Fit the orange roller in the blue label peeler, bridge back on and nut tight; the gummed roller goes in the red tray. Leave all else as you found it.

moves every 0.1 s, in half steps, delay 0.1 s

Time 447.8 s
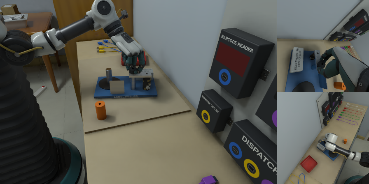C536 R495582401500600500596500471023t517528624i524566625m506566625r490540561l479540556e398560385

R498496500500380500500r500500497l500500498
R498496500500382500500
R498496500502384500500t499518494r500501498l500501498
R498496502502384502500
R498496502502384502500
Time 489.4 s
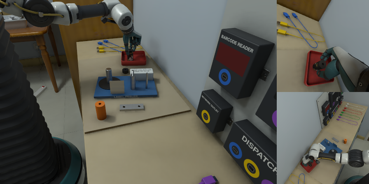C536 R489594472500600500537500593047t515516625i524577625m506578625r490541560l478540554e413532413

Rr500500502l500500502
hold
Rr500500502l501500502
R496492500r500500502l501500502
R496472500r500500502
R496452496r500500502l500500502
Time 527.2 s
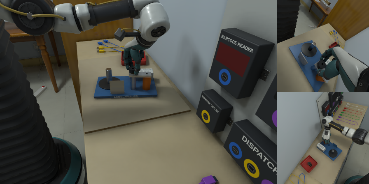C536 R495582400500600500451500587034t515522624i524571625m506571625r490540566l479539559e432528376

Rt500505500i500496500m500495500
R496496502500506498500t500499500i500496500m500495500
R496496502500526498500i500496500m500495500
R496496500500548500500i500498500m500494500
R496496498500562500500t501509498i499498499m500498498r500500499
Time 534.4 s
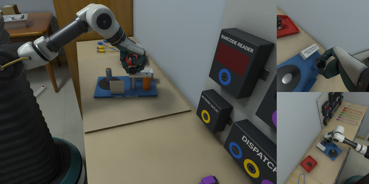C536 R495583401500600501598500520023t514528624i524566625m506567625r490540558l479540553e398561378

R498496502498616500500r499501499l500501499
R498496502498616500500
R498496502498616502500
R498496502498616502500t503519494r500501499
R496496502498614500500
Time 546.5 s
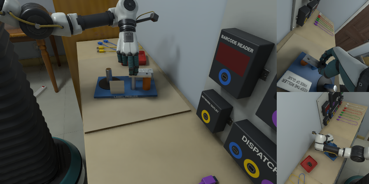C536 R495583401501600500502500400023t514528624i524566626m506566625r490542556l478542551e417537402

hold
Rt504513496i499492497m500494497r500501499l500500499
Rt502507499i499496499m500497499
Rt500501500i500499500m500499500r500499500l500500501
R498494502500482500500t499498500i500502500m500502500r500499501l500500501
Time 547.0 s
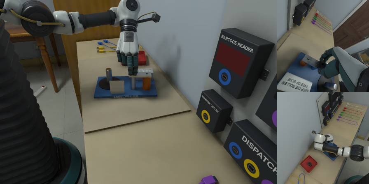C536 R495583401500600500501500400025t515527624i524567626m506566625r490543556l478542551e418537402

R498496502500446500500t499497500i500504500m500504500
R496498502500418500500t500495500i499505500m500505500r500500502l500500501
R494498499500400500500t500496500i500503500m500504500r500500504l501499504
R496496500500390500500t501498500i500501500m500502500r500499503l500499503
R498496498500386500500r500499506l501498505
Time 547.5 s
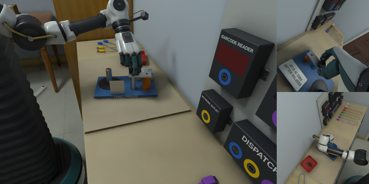C536 R495583401499600500557501418035t514522624i524572626m506572626r490541559l478541554e404553396

R498496500500384498500m500499500
R498496500500386498500r500500504
R498498502500386500500l500500502
R498496502500384500500r500500502
R498496502500384500500
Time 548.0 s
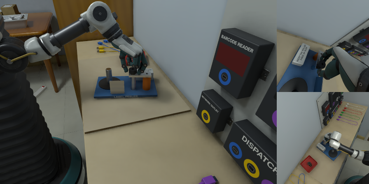C536 R495583401500600499600500505035t515522624i524572626m506572626r490541565l478539559e399561377

R498496502502384500500
R498496502502384502500
R498496500502384502500
R498496500502386502500
R498496500502388502500
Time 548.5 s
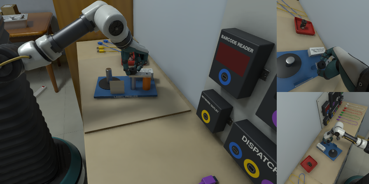C536 R495583401500600499548501588035t515522624i524572626m506571626r490540566l478539559e412553362

R498494502502390502500
R498494502502406500500
R496494502502426500500
R494496499500438500500
R496494500500444500500
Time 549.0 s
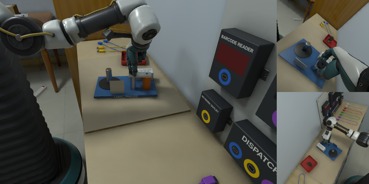C536 R495583401500600500475500597035t515522624i524572626m506571626r490540566l478539559e426538370

R496494502500466500500
R496494502498486500500
hold
hold
Rt500501500i500498500m500498500
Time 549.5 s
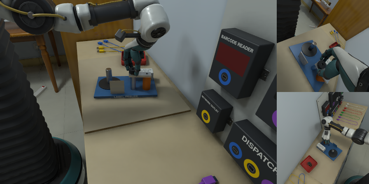C536 R495583401500600500450500587035t515522624i524572626m506571626r490540566l478539559e432528376

Rt500505500i500494500m500494500
Ri500494500
R496496502500502500500t500505500i500494500m500494500
R496496502500506500500t500499500i500494500m500494500
R496496500500526498500t500505499i499497499m500498499
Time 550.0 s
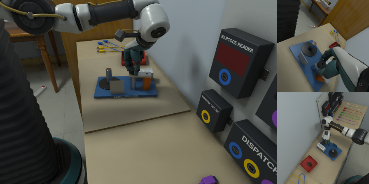C536 R495583401499600500452500588026t515524625i524565626m506565626r490540566l478539559e432528376

R496498500500548498500t501514497i499495498m500495497r500500498l501500498
R496498498500560500500t502522494i498492497m500493496r500500497
R496496500502570500500t503521494i498490497m499491496l501500497
R496496502500588500500t504521494i498489497m499489496r500500497
R496496502500604500500r500500497l501500498
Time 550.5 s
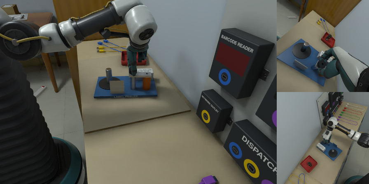C536 R495583400500600499505501600024t514527624i524565626m506565625r490540563l479539556e420546364

R496496502500612500500l500500498
R496496502500614498500m500490496r500500497l500500498
R496496504500614498500
R496496504500616500500r500501497l500501498
R498496504500616500500
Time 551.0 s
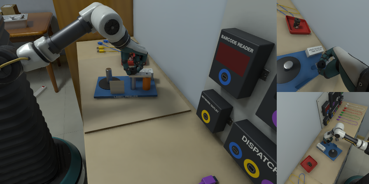C536 R495583400500600501587500550024t514527624i524565626m506565625r491540559l479540553e402560368

R498498502498616500500
R498496502498616500500r499501498l500501499
R498496504498616502500
R498496504498616502500
R498496504496616502500
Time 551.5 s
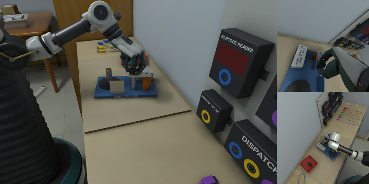C536 R495583400500600501588501453024t515527624i524565626m506565625r490542556l478541552e399558390

R498496504496616502500
R498496504498612502500
R498496502498608500500
R498496502498596502500
R496496502498562502500
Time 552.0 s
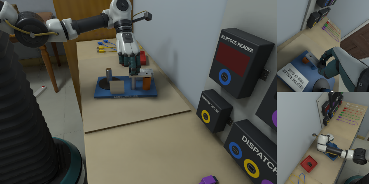C536 R495583401501600500513500401023t514527624i524565626m506565625r490542556l478541552e415541401

R496496502500528502500
hold
hold
Rt503517495i499491497m500492497r500501499l500501499
R498496502500492502500t501506499i500496499m500497499r500501500l500501500
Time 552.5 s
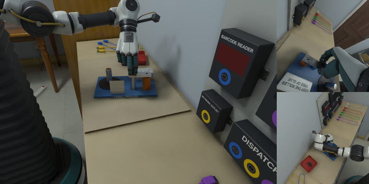C536 R495583401500600500501500400024t514526624i524565626m506565625r490542556l478541551e418537402

R498496502500462500500t500499500i500501500m500501500r500499500l500500501
R498496502500428500500t500497500i500503500m500503500r500499500l500499501
R496496502500404500500t500495500i499505500m500505500
R496496502500392500500i499506500m500506500r500499502l501498502
R496496500500388498500t500498500m500505500r500499506l501499503
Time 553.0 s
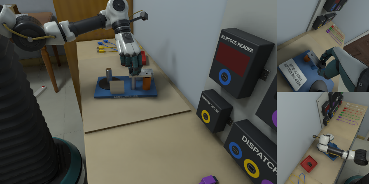C536 R495583401499600501559501419034t514522624i523571626m506570626r490541557l478541552e405552396

R498496500500384498500i500501500m500502500l501498504
R498496500498384498500t501501500l501499505
R498496500498384498500m500499500r500500502
R498498500500384500500r500500502
R498498502500384500500r500500502l500500502
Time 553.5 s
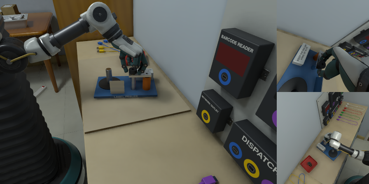C536 R495583401500600499600500507035t515522624i523572626m506572626r490540563l479539558e398561379

R498496502502384500500r500500502
R496496502502386502500r500500502
R498496500500386502500
R498496500500384502500
R498496500502386502500
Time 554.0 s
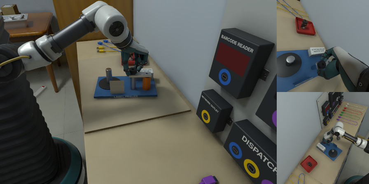C536 R495584401500600499547501588035t515522624i523572626m506572626r490540566l479539560e411554362

R498494500502386502500
R498496502502398502500
R498494502502418500500
R496494502500434500500
R494494499500440500500
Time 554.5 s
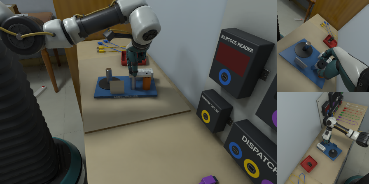C536 R495584401500600500473500596035t515522624i523572626m506572626r490540566l479539560e425539369

R494494499500456500500
hold
R496496500498496500500
hold
hold
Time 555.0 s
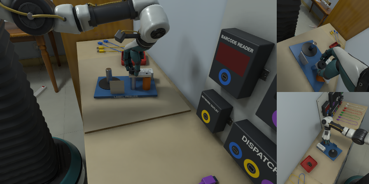C536 R495583401500600500450500587035t515522624i523572626m506572626r490540566l479539560e432528376

Rt500505500i500494500m500495500
hold
Rt500505500i500493500m500494500
R496496502500506500500t499500500i500498500m500494500
R498496502500526500500t500502499i500497499m500499499
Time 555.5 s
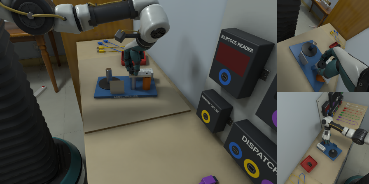C536 R495583401500600500451500587027t515525625i524566626m506566626r490540566l479539560e432529376

R498496500500546500500t501518495i499491497m500493497r500500499l500501498
R496498498500558500500t503531490i498485495m500489495r500500497l501500497
R494496499500568498500t504530489i498484495m500488495l501500497
R496496502500586498500i498483495m500488495r500500497l501501497
R496496502500602500500t507533486i497480493m499485493r500500497l501501497
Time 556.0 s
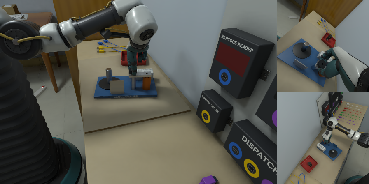C536 R495583400500600499503501600022t513528624i525565626m506564625r490540563l479539556e420546364

R496496502500612500500t508537483i496479492m499483492
R496496504500614500500t509539481i496478491m499482491r500500497l500500498
R496496504500616498500i496477491l500500498
R496496504500618498500r500501497l500500498
R498496504498616500500t511539481l500501498
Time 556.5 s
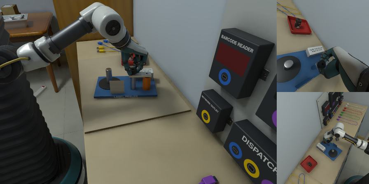C536 R495583400500600501586500552021t510529623i525564625m506565625r490540558l479540553e402560368

R498496502498616500500
R498496502498616500500t515538481m499480491r499501499
R498494500498608500500
R498494500496582502500t520538481m499479490r500501499l500501499
R496496500500500500500
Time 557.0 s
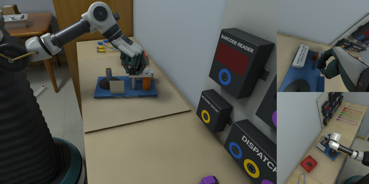C536 R495584401500600501594500465018t503531622i525561625m507566625r490542557l478541551e398560388

Rt525538481m498478490r500501499
hold
R498496502
Rt523539480i494478490m500479490r500501500
R498496502t521538482i495479491m500480491
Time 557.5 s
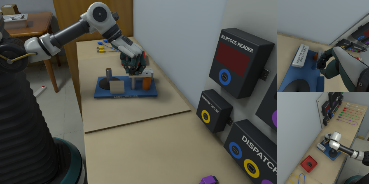C536 R495584401501600502597500478020t507530623i525563625m505565625r490543556l478542551e397561385

Rt512519494i498489496m500490496
Rt500500499i501500500m499500500r500499500
Rt500498500i500502500m500502500
Rt500496500i500504500m499504500
Rt504489501i500511500m500512500r500499502l500499502
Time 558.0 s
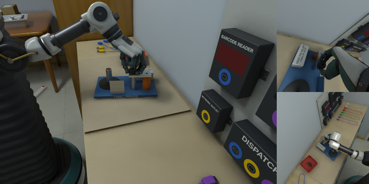C536 R495583401500600502597500477025t506527623i526566625m505568625r490542556l478542551e397560385

Rt508475500i499524499m500523500r500499504l500499503
Rt507473501i499526500m501526500l501498506
Rt505482501m501515500r500499506l500499504
Rt502493500i499507500
Rm501500500r500500504l500500502
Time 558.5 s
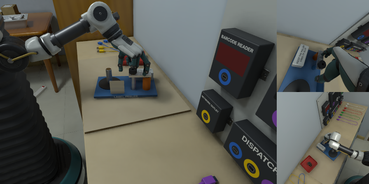C536 R495584401500600502597500476080t514499624i525594626m506594625r490540562l478540556e398560385

Rr500500502
Rr500500502
R498484502l500500501
R498466502
R490438499l501500501
R476412494l501499501
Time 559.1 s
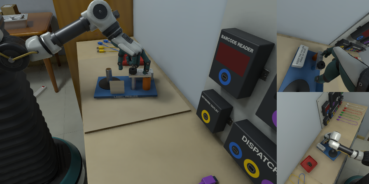C536 R495580401500600502597500476080t514499624i524594625m506594625r490540566l478540558e399560386

R453400488498500500500
R427406481
R414428478498500502500
R414450476498500502500
R429476482
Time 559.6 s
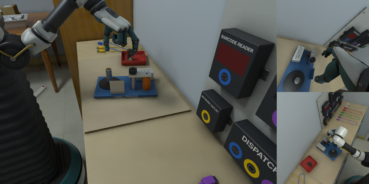C536 R480559397501600501597500476081t514499624i524594625m506594625r490540566l479539559e395561388

R447498487498500502500
R469508491
hold
hold
hold
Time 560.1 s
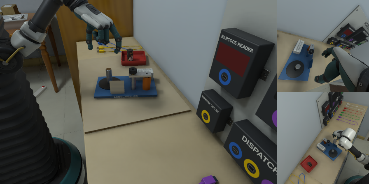C536 R471558394500600500597500476081t514499624i524594625m506594625r490540566l479539559e390563388

hold
hold
hold
R498498504
R500498504
hold
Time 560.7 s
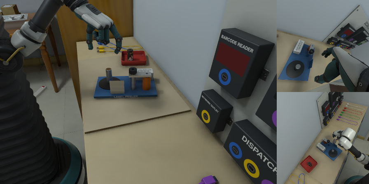C536 R471559394500600500597500476081t514499624i524594625m506594625r490540566l479539559e390563389

hold
hold
hold
hold
hold
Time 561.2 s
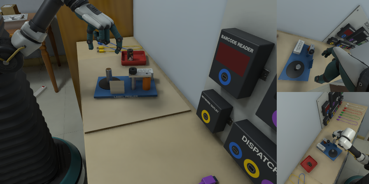C536 R471558394500600500597500476081t514499624i524594625m506594625r490540566l479539559e390563389

hold
hold
hold
hold
hold
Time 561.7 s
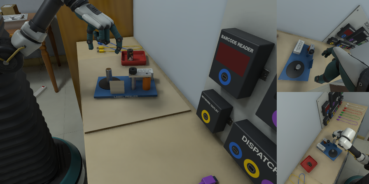C536 R471558394500600500597500476081t514499624i524594625m506594625r490540566l479539559e390563389

done
